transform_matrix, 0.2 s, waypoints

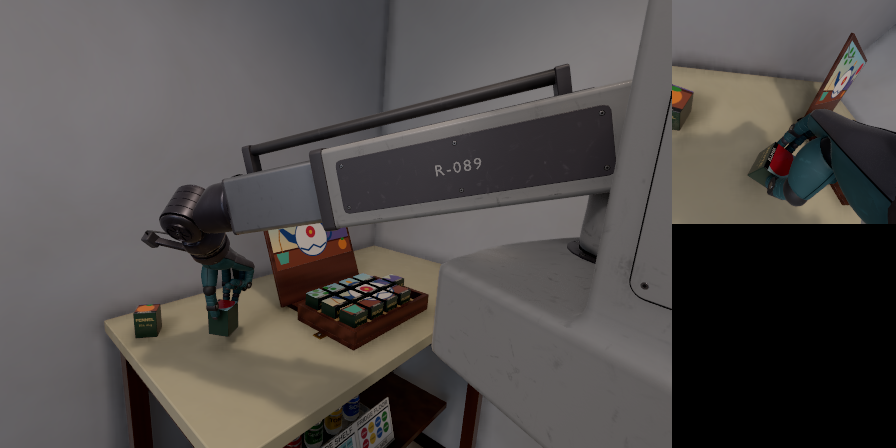R 546 367 74, -1 0 -100, 81 -59 0, 37, tips 15 18 122, 24 70 123, 7 70 123, -8 28 67, -17 30 59. Base. Camera -142 427 390, 90 -38 -22, -38 -92 4
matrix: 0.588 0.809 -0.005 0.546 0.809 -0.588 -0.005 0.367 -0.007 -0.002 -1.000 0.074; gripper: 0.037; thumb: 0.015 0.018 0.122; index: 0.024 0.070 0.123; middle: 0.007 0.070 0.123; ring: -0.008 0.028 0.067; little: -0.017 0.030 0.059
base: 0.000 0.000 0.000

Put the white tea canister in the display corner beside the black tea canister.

matrix: 0.235 0.972 -0.027 0.563 0.972 -0.235 -0.012 0.307 -0.018 -0.023 -1.000 0.112; gripper: 0.022; thumb: 0.016 0.029 0.120; index: 0.024 0.065 0.122; middle: 0.006 0.064 0.121; ring: -0.009 0.028 0.063; little: -0.017 0.031 0.057
